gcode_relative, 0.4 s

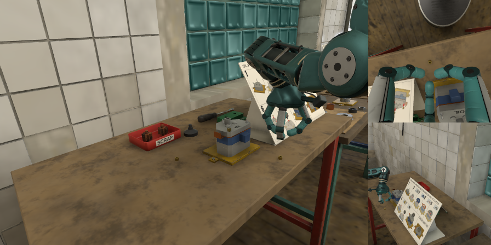R 401 -192 73, 0 0 -100, 59 81 0, 22, tips 0 -19 137, 17 10 136, -17 10 136. Base. Camera 67 351 346, 79 -51 -34, -56 -82 -8

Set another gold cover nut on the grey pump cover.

G91 G1 X-2.2 Y-0.2 Z-30.0 A0.0 B0.0 C0.0 S22.4
